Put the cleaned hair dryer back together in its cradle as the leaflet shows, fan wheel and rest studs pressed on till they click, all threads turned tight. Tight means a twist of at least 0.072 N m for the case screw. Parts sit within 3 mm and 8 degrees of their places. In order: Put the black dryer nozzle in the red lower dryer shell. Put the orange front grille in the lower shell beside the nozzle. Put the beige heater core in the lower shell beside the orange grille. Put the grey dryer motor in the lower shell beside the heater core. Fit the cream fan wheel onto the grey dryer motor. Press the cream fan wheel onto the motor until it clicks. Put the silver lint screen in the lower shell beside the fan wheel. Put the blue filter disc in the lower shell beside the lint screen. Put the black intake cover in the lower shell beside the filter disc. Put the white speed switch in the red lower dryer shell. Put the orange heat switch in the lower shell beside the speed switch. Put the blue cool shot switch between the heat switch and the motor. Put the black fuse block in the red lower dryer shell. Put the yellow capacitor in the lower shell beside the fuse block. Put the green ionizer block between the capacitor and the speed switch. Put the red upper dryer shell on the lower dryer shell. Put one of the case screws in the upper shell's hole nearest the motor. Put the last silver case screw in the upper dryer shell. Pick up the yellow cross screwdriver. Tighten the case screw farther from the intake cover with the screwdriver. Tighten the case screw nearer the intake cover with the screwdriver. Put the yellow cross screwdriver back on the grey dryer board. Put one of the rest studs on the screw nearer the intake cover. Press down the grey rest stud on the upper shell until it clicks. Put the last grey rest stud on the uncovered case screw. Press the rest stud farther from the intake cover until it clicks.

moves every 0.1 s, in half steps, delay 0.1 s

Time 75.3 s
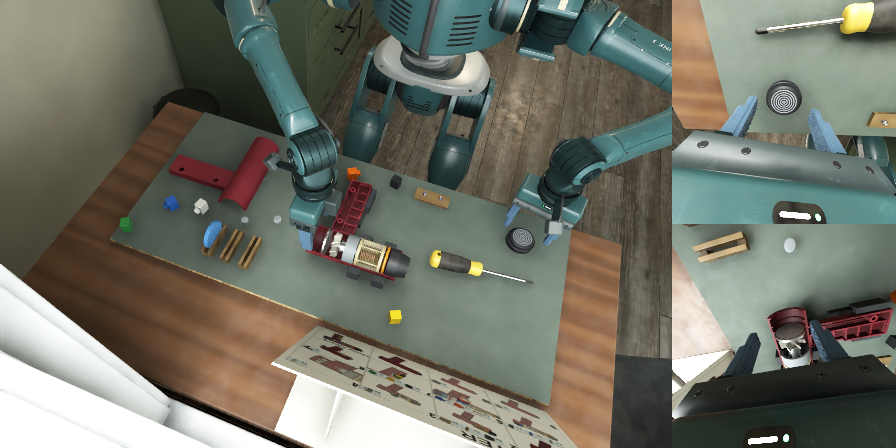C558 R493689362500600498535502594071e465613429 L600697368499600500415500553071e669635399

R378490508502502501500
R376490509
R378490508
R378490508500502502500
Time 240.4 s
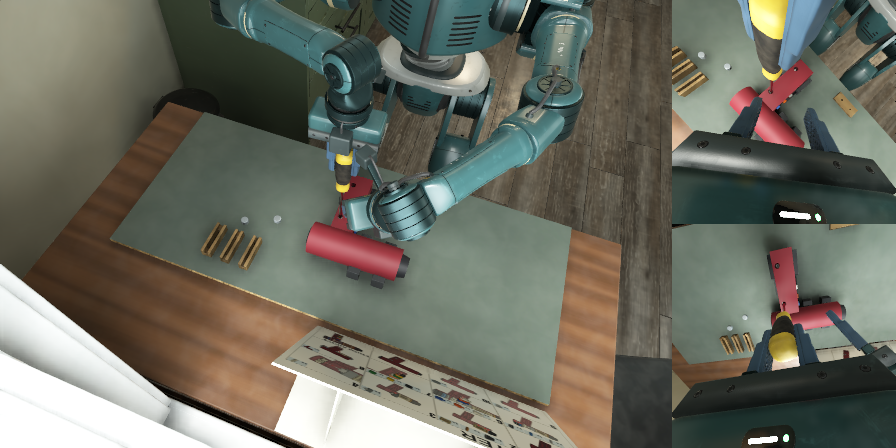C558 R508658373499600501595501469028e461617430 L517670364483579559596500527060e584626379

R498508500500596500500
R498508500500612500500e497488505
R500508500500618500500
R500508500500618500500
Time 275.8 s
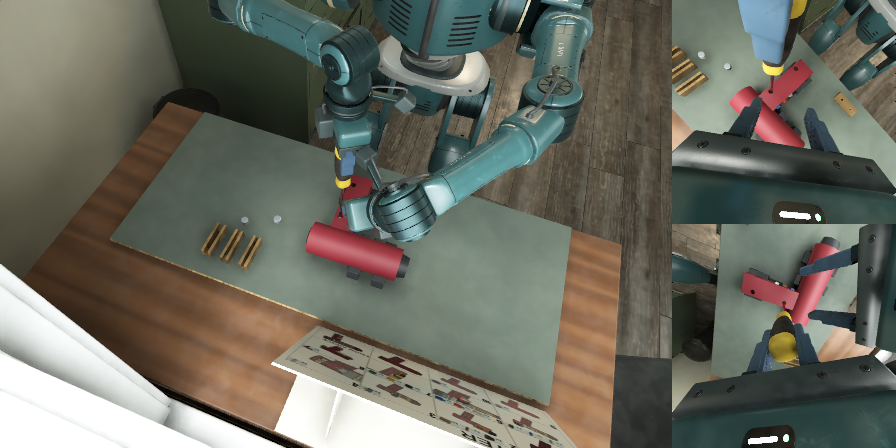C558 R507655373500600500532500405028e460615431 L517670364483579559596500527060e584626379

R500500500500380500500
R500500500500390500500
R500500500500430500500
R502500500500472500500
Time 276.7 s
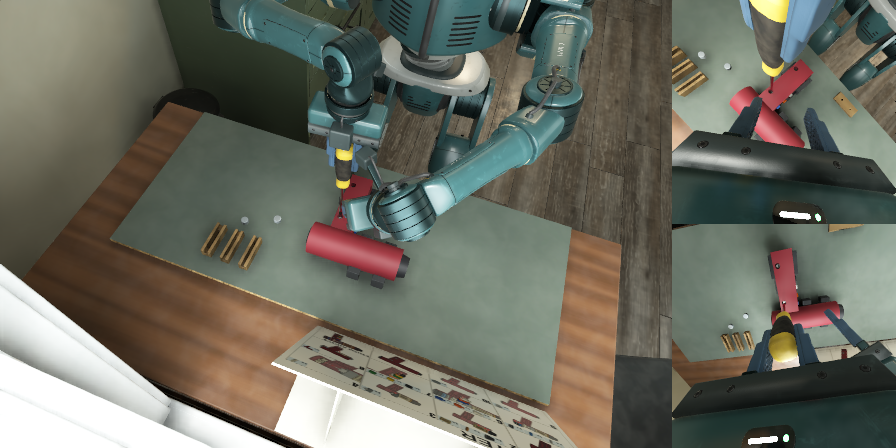C558 R508655373499600501596501471028e461618430 L517670364483579559596500527060e584626379

R500522502
R500520500
R500512500500510500500
R500508500500526500500
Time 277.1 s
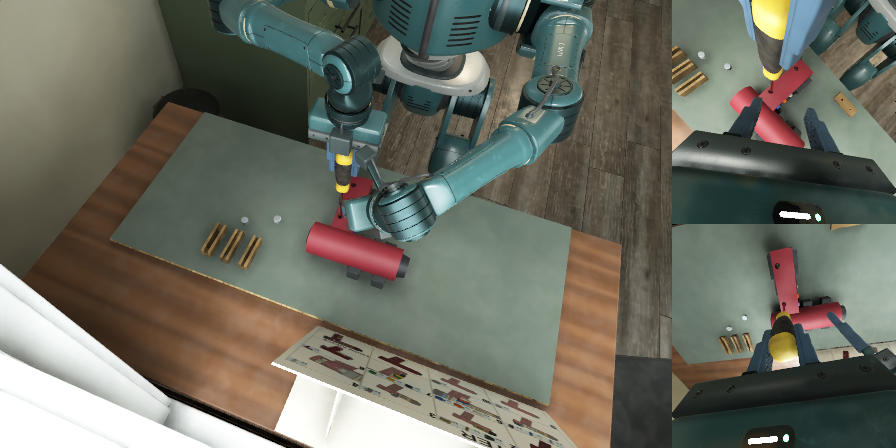C558 R508659373499600500596501471029e460620430 L517670364483579559596500527060e584626379

R500508500500560500500e499492502
R500508498502596500500
R500508498500616498500
R500508500500620500500
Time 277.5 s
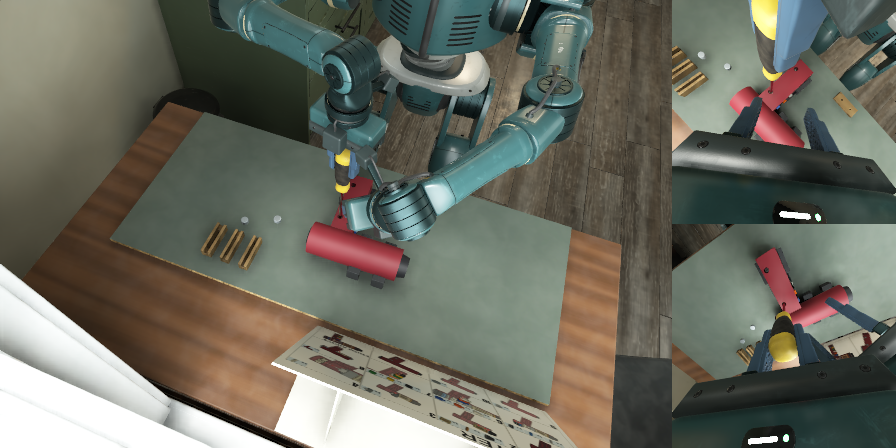C558 R508659373499600500576500436028e460618430 L517670364483579559596500527060e584626379

R500508500500620500500
R500508500500618498500
R500508500500618498500
R500508500500620500500
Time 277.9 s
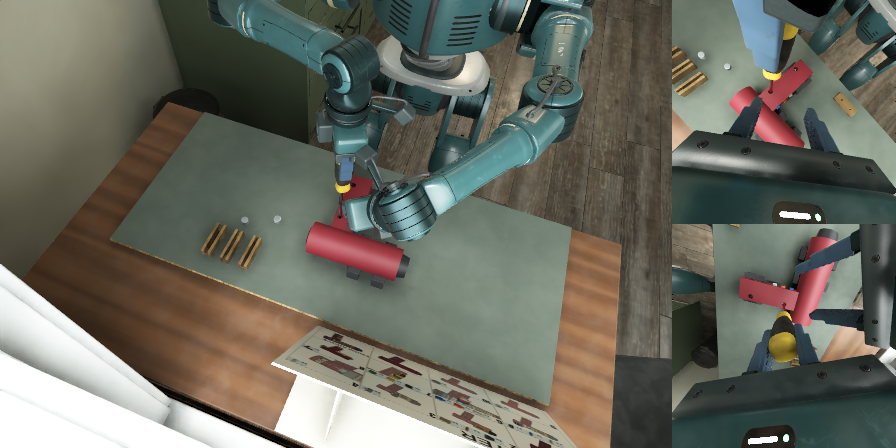C558 R507659373500600499501499400028e460617431 L517670364483579559596500527060e584626379

R500508498500620500500
R500508498500620500500e501486504
R500508498500620498500
R500508500498620500500
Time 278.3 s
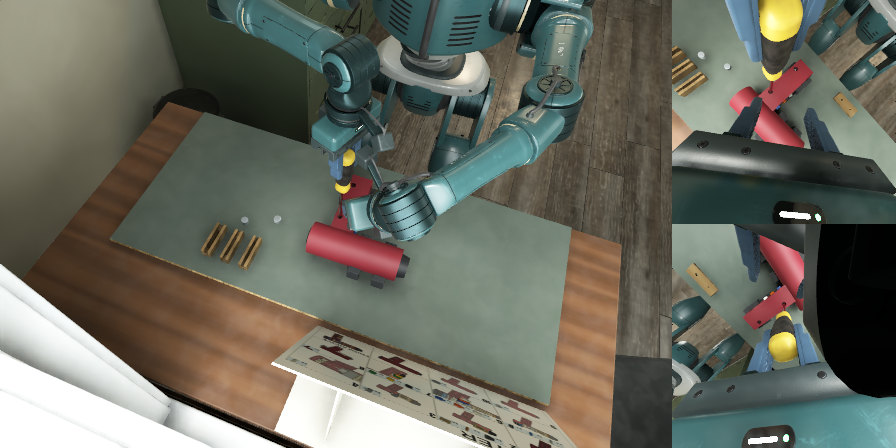C558 R507659373500600499425499434028e460614432 L517670364483579559596500527060e584626379

R500508500498620500500
R500506498500618500500
R499506496500620500500
R500506498500620500500
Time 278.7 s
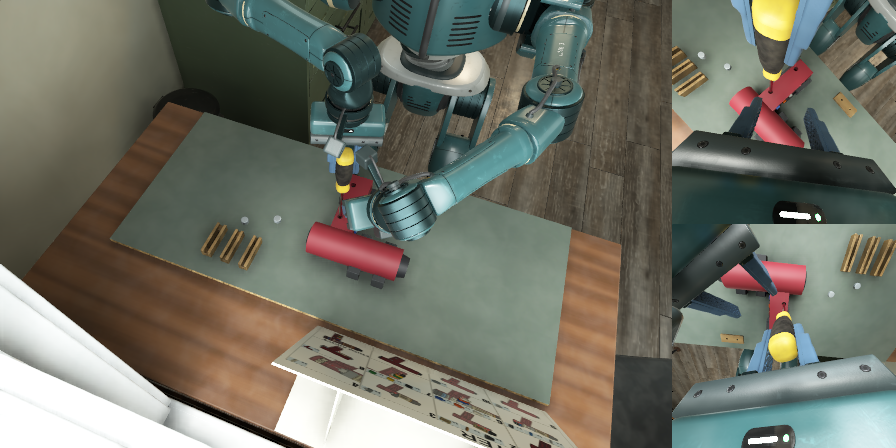C558 R507659374499600498401499514028e460612432 L517670364483579559596500527060e584626379

R500506498498618500500
R500506498498620500500
R500506498500620500500
R498506499500620500500e507480502
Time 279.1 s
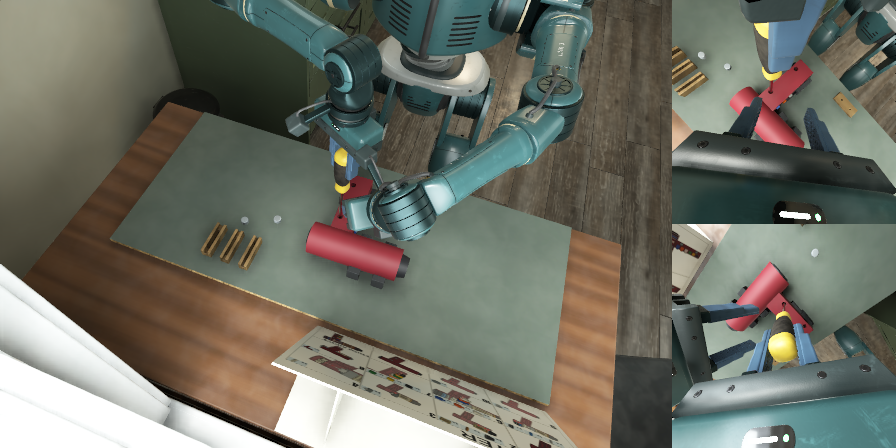C558 R507659373498600499437500577028e461609433 L517670364483579559596500527060e584626379

R498506499500620502500
R500506498500612502500
R500506498500574502500
hold
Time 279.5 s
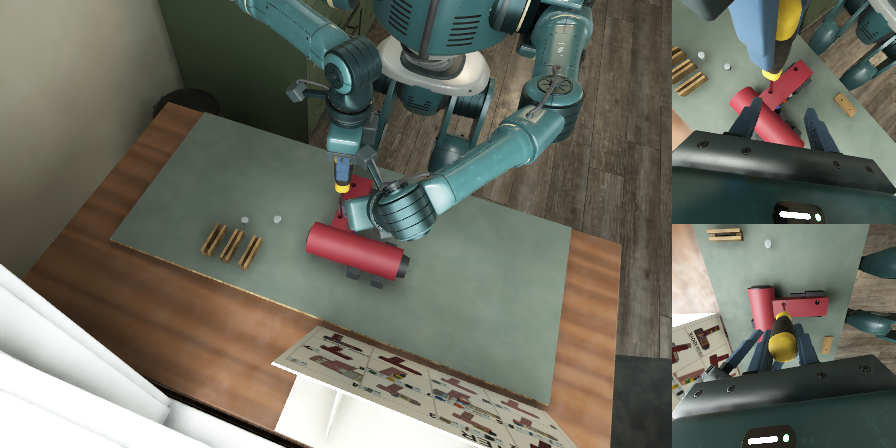C558 R507659373498600500526501596028e462605433 L517670364483579559596500527060e584626379

hold
hold
R498506500498492500500
R498504500498484500500
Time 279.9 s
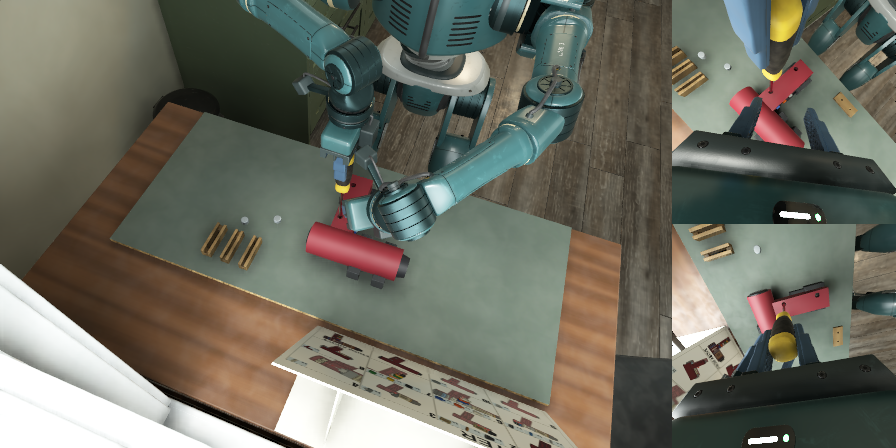C558 R507659373498600500538501593028e462605433 L517670364483579559596500527060e584626379

R498498499500486502500
R500488498500494502500
R500480500
R502476501498498500500
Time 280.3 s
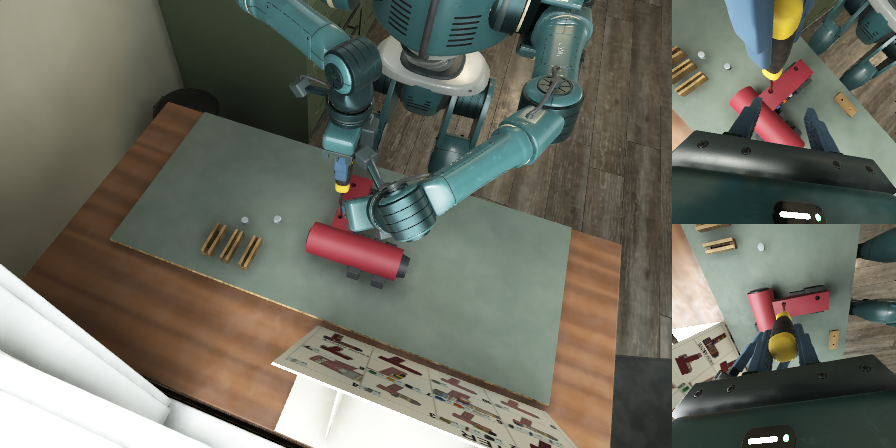C558 R507658373498600500530501595028e462605433 L517670364483579559596500527060e584626379

R502486500500490500500
R500496500500474500500
R500500500500438500500
R500500500500402500500
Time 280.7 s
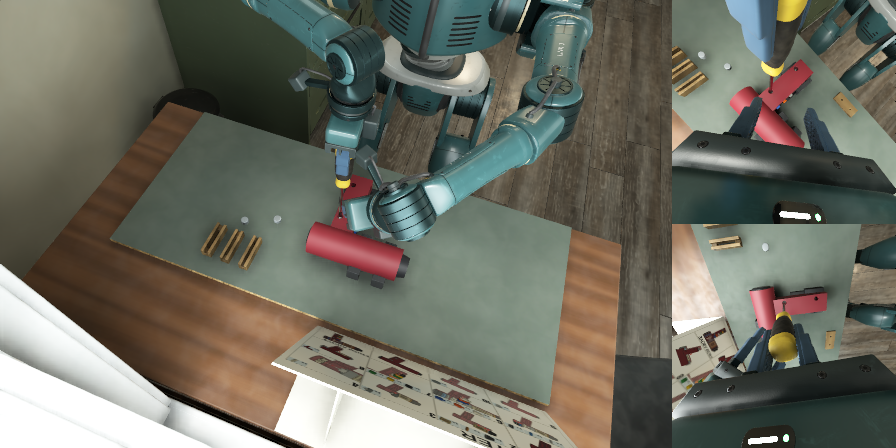C558 R507655373498600499522501598028e463604434 L517670364483579559596500527060e584626379

R500500500500384500500
R498500500500382502500
R498500500500380502500
R500500500500380500500
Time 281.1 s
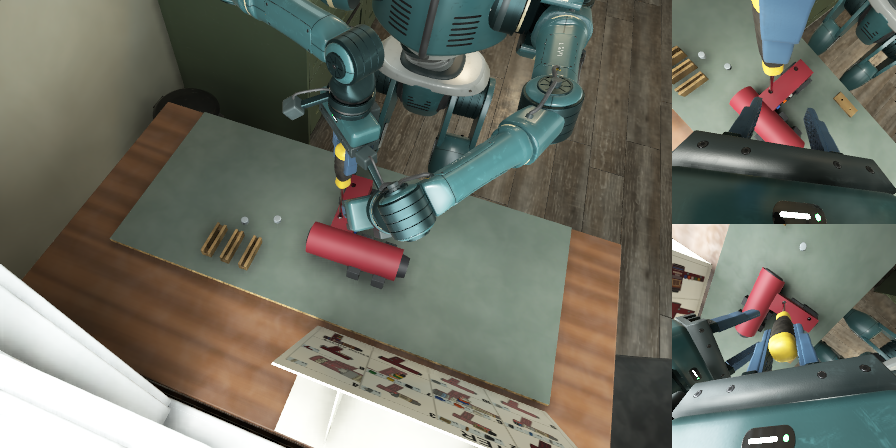C558 R507655373498600499447500585028e462607433 L517670364483579559596500527060e584626379

R500502500500380500500
R500500500500380500500
R500500500500380500500e498508499
R500498500500378500500
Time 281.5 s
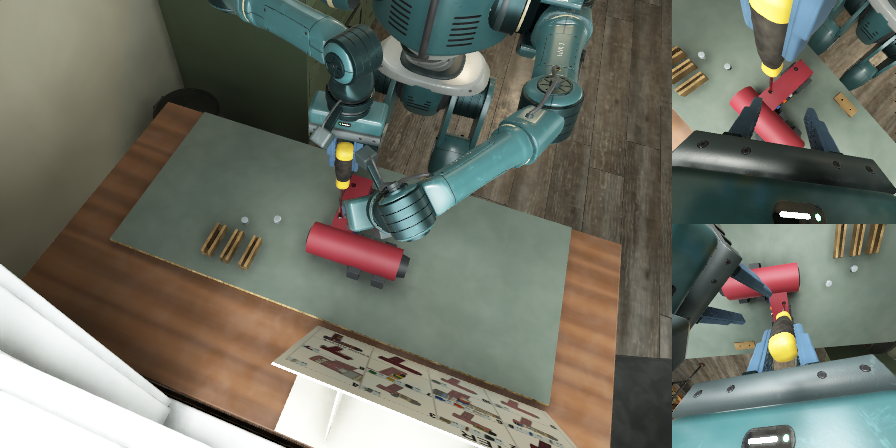C558 R507655373499600498401499514028e460611432 L517670364483579559596500527060e584626379

R500500500500378500500
R500500500500380500500
R500500500500380500500
R500498500500390500500
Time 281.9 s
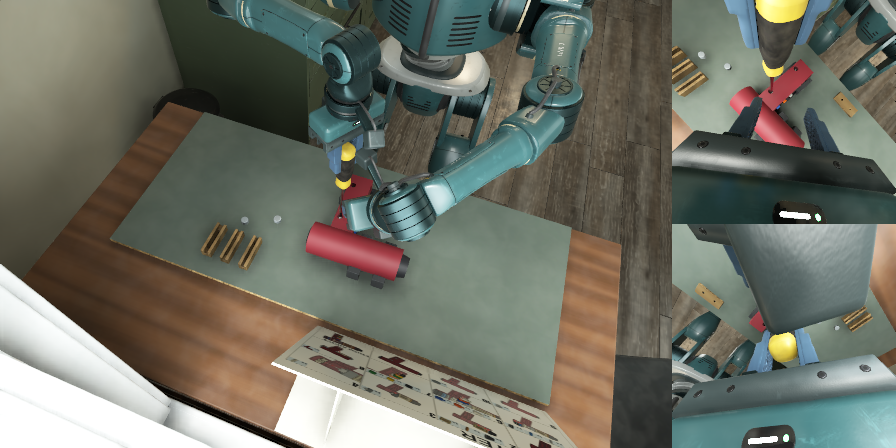C558 R507655373500600498427499432028e460613432 L517670364483579559596500527060e584626379

R500500500500428500500
hold
hold
R500500500500500500500
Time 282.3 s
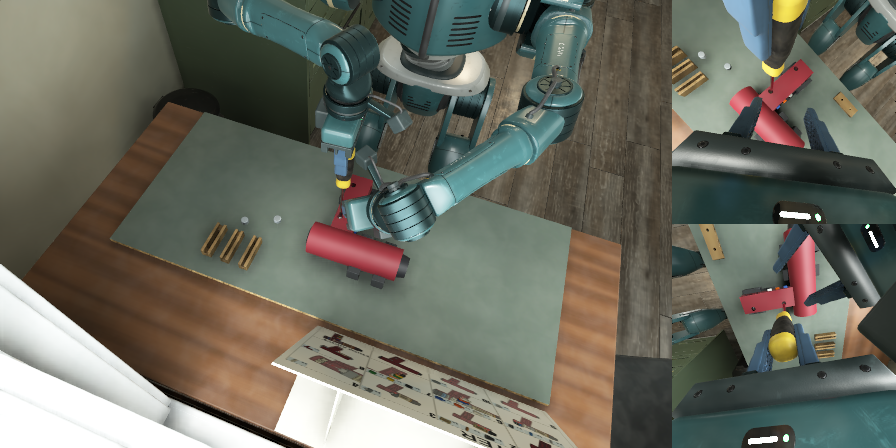C558 R507655373500600499471499404028e460615431 L517670364483579559596500527060e584626379

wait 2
R500508500500500502500
R500518502
R500522502
R500520500500502500500
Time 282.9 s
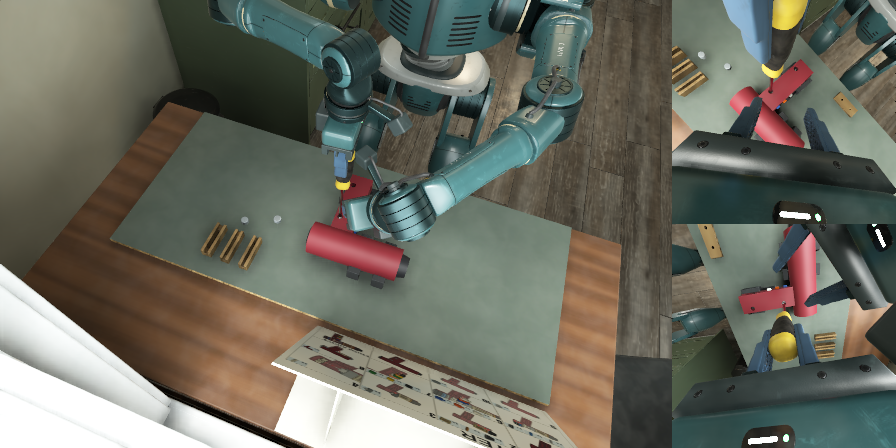C558 R507657373499600499471499404028e460616431 L517670364483579559596500527060e584626379

R500512500500518500500
R500508500500540500500
R500508500500576500500
R500508500500598500500
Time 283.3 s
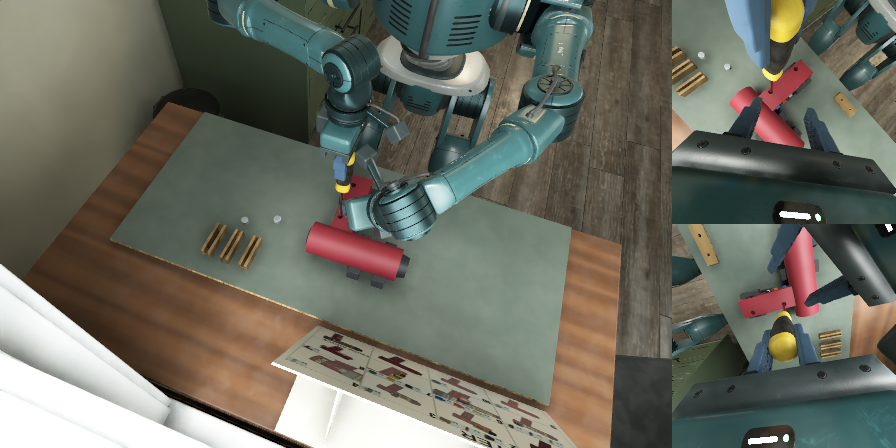C558 R508659373499600499459499409028e460617431 L517670364483579559596500527060e584626379

R500508500500570500500e499490504
R498508500500530500500
hold
hold
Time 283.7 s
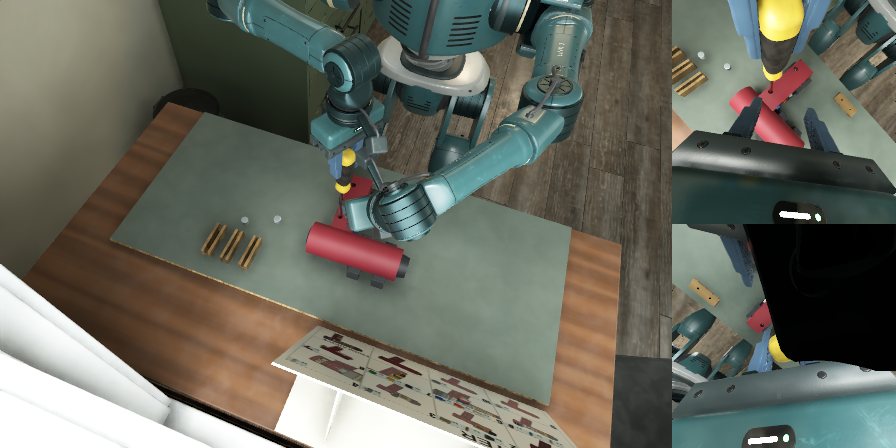C558 R508659374499600498422498437028e460615432 L517670364483579559596500527060e584626379

R500508498500540500500
R500508498500572500500
R500508498500558500500
R500508500500526500500
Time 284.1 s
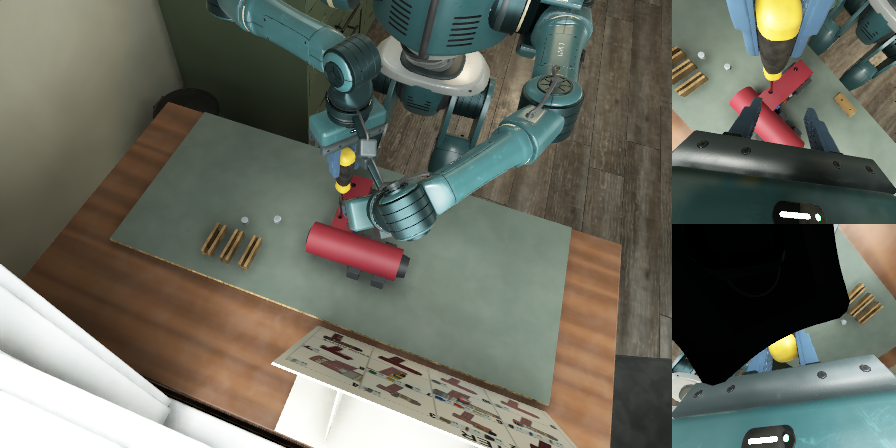C558 R508659374499600498409498458028e460614432 L517670364483579559596500527060e584626379

hold
hold
R498508499500488500500
R498504499500478500500
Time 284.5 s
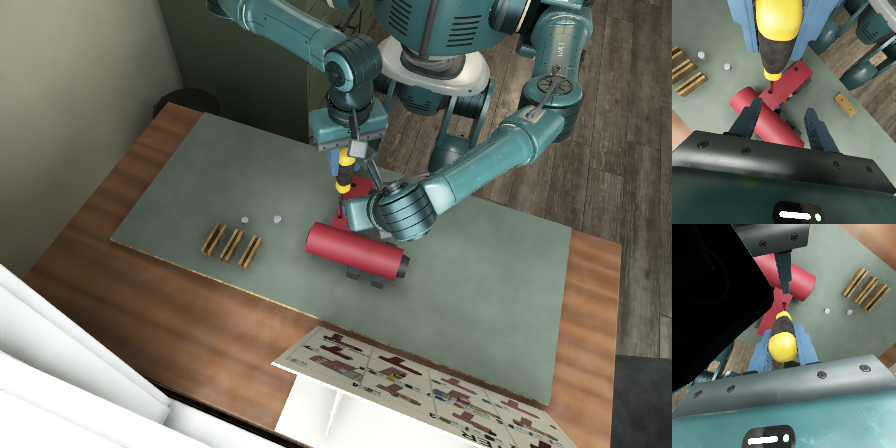C558 R508659374499600498405498467028e460614432 L517670364483579559596500527060e584626379

R498492499500482500500
R498476500
R500452500500500498500
R503442503497508495500
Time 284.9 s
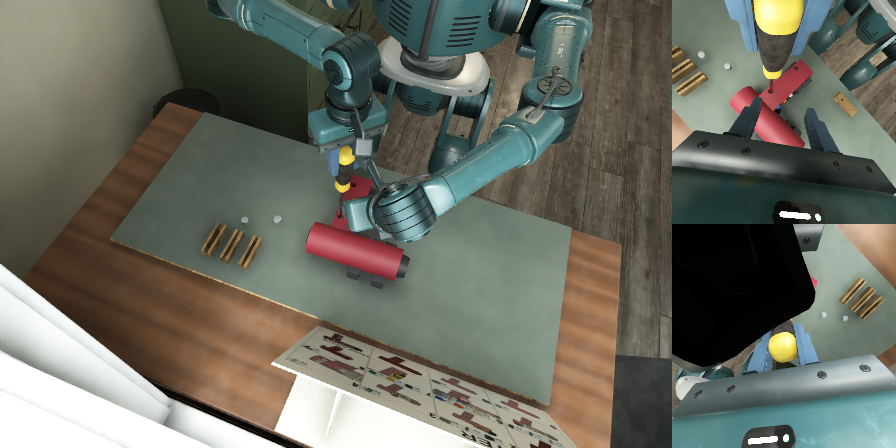C558 R507657373499600498410498457028e460613432 L517670364483579559596500527060e584626379

R507466513490526486500
R509498520483544475500
R508518525483554465500
R511522526486556460500 L500500500500502502484
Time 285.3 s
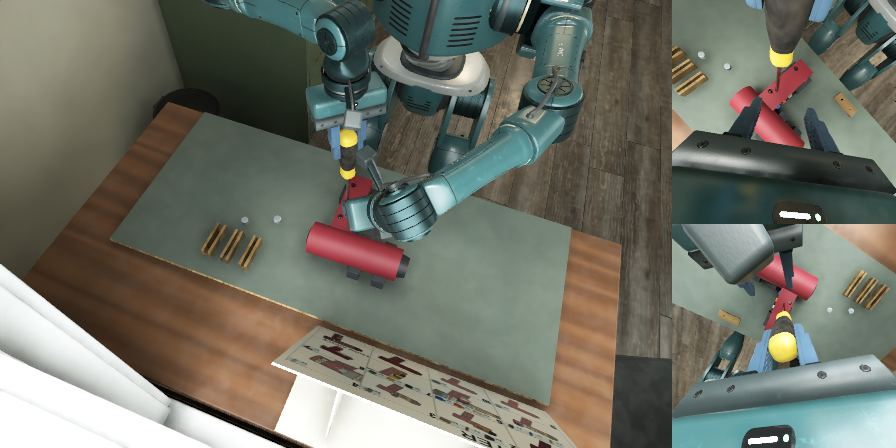C558 R509650376508599491404505474028e455612436 L517670364483579559596500527060e584626379

R513524526489556457500 L501498504497510511500
R513524526491554457500 L504496507493522522500e527490491
R511522526495552456500 L505492511489536536500
R511522526496550453500 L506490515483550546500
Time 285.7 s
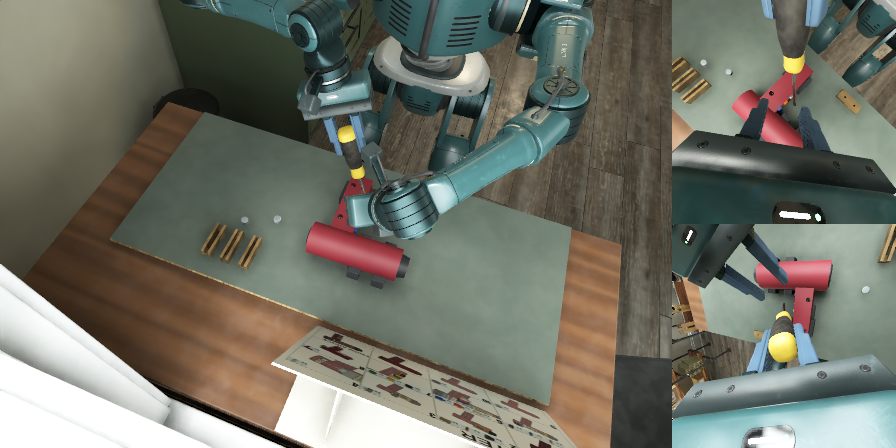C558 R511655381530591473407534511028e442620448 L517670365482579559598509519044e587626378

R510522524500548451500 L508490515478556553500
R510518524502542452500 L508488516477558555500
R507514519503532462500 L508488516475558554500
R505508513503522472500 L509488518473558554500
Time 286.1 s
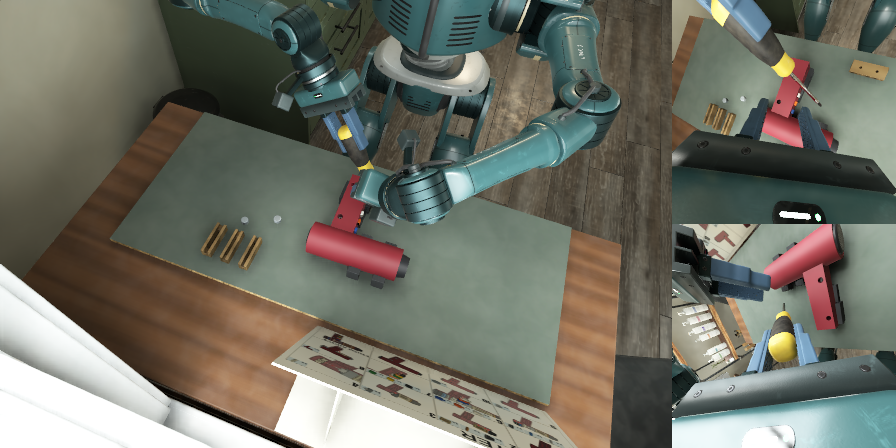C558 R514660386548577459433563539028e433629461 L518668368474579556587543478044e597625376

R504504507502510485500 L509488518472558553500
L508488516472558551500
L506488517470558551500
R500500500500500500500 L507490519468558552500
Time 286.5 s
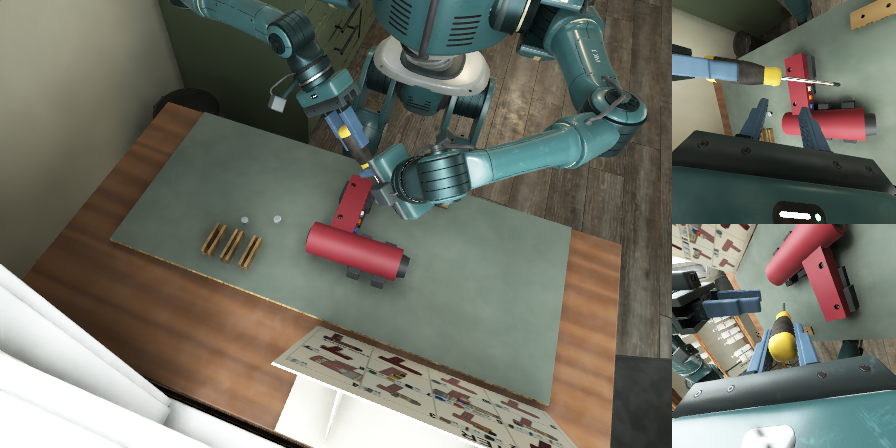C558 R514661388554571455446570546028e431632466 L520665372467579552548562437044e607628374

L506488517465556550500
L508488516463558549500
L509488518462558547500
L507488519460556547500
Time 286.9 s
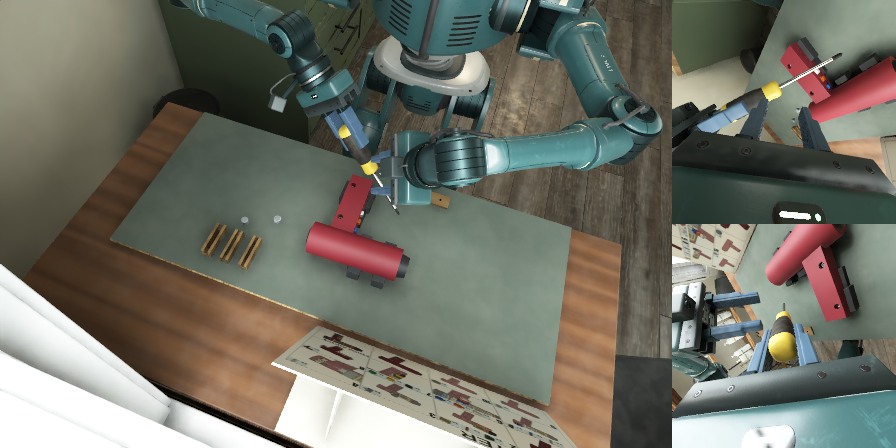C558 R514661388554571455446570546028e431632466 L522662376459577548494550414044e615632374

L506488517460554545500
L508488515461552541500
L507490513469542533500e521506503
Re499496502 L504494509479528522500
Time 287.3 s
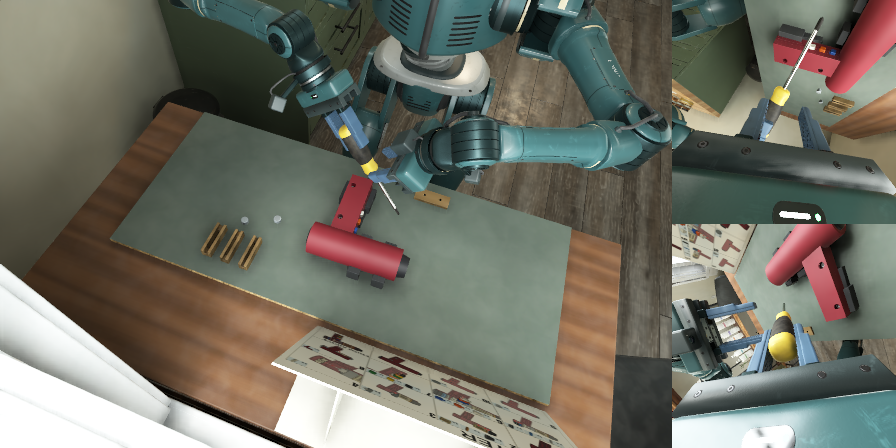C558 R514661388554571455446570546028e431632466 L523660380451576543447514416044e621636375

L501496506488514511500
hold
hold
L500500500500500500500
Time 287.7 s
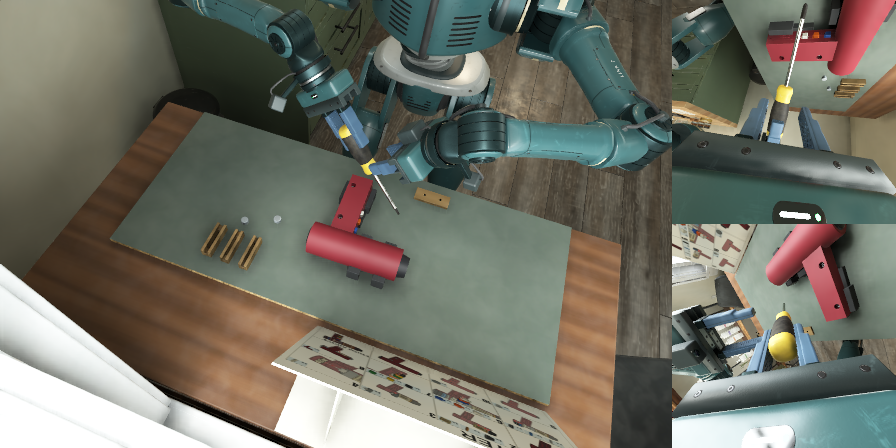C558 R514661388554571455446570546028e431631466 L524659381449575542436500423044e623636375

L500500500
hold
L497506503
L490514509
L483526515502500500500
L478532518502500501500
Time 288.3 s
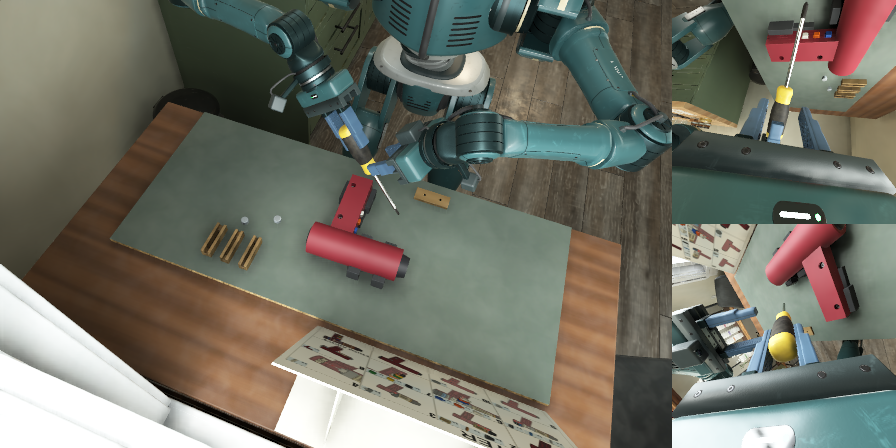C558 R514661388554571455446570546028e431631466 L523660382449575542436500423044e623636375

L476532519
L482528517
L488520511
L493510506
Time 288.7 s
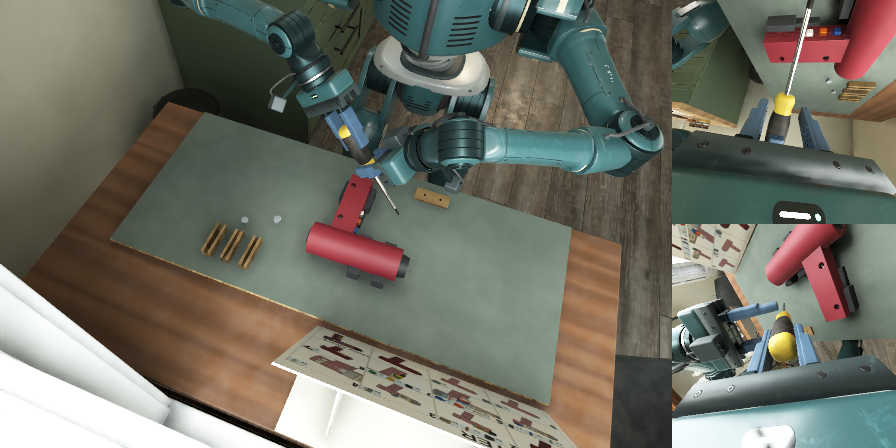C558 R514661388554571455446570546028e431631466 L519666385448574543436500423044e620640375

hold
hold
L502498500500500500478
hold
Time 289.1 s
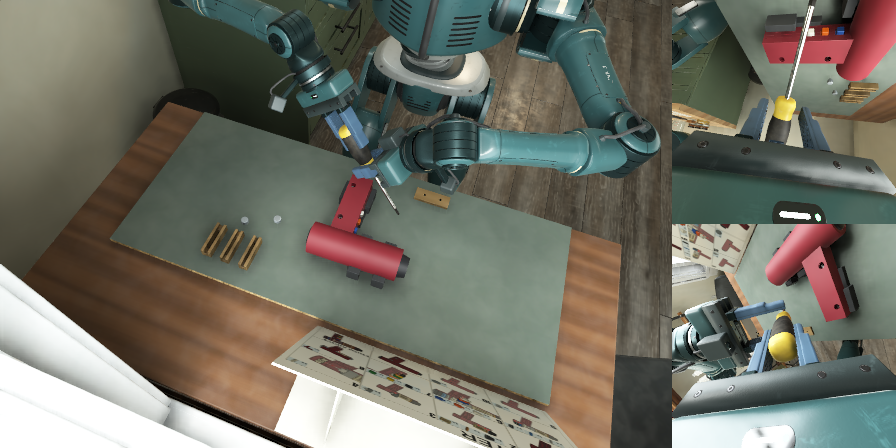C558 R514661388554571455446570546028e431631466 L518668386448574543436500423044e619640375

hold
L500500500
hold
hold
L500500500500500500492
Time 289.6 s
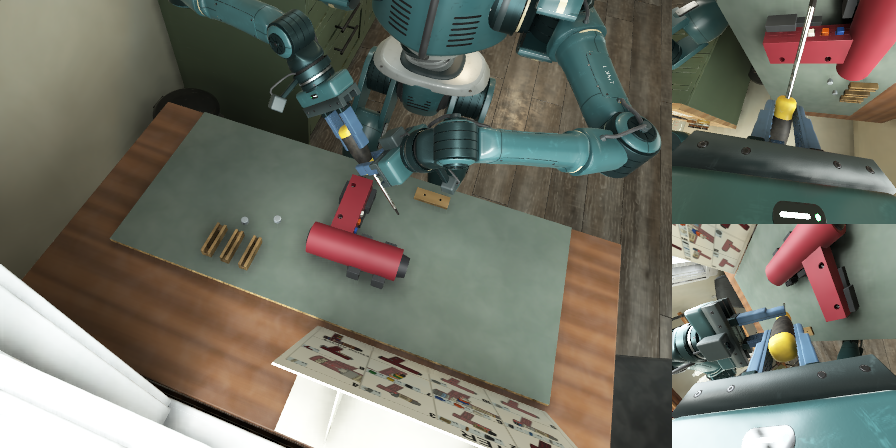C558 R514661388554571455446570546028e431631466 L518668386448574543436500423027e619640375

hold
hold
hold
hold
R500500500500500500520
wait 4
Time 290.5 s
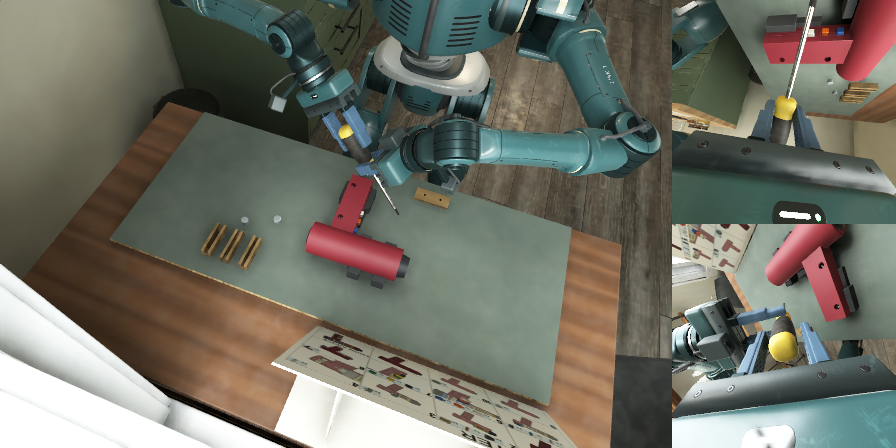C558 R514661388554571455446570546048e431631466 L518668386448574543436500423027e619640375

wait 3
R489488507
R479474516
R466456527
R453448535500500502500
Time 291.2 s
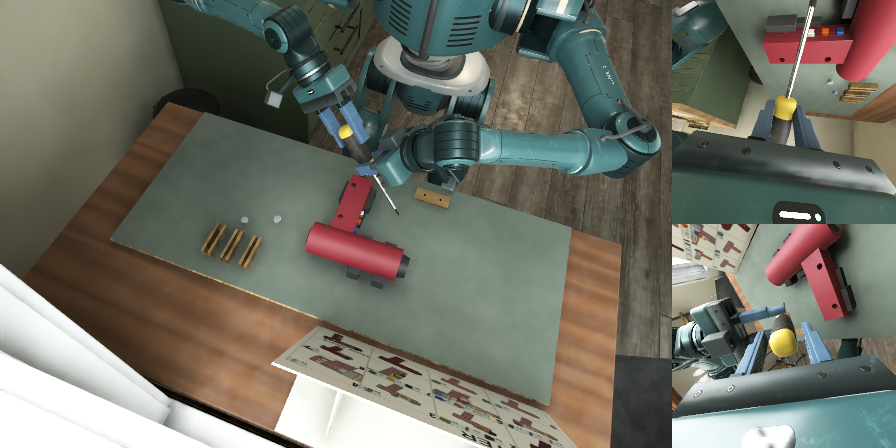C558 R512658390554571455446570546048e430630468 L518668386448574543436500423027e619640375

R427468529510500514500
R407504515523500525500
R398538497532500535500e503484489
R400562486535500541500e510482466
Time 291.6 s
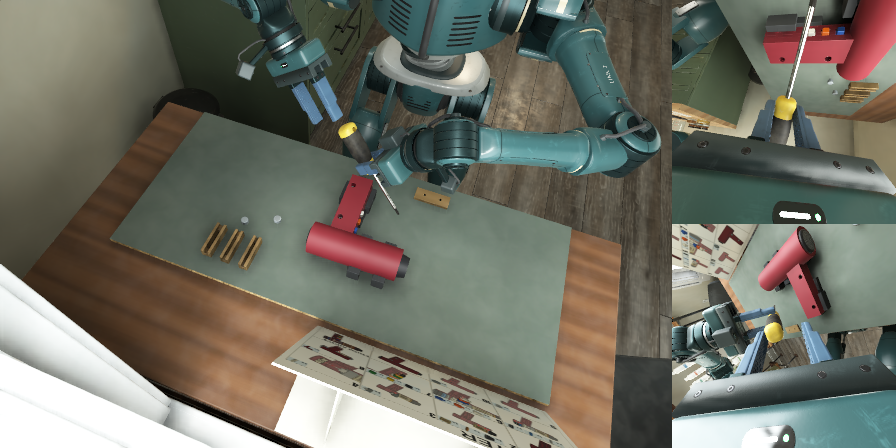C558 R498653395547579460440561551048e428627476 L518668386448574543436500423027e619640375

R400572482536500544500
R400572482536500544500 L501502498
R411564483533500541500 L511506493499498496500
R422554487528502536500 L525514483498496490500
